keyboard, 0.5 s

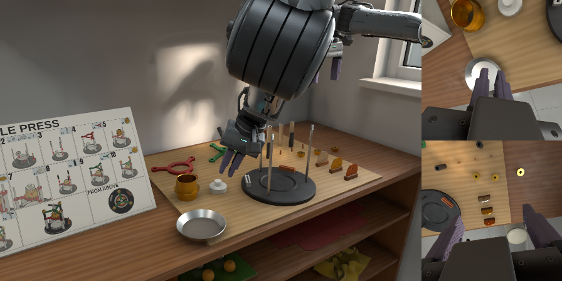R 397 199 1129, 0 100 0, 86 0 51, 94. L 39 356 730, -36 91 20, 92 38 -7, 13. Base. Camera 505, 0 36 93, 100 1 0

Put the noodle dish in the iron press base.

L> d8 f68 s85 k3 e17 j15
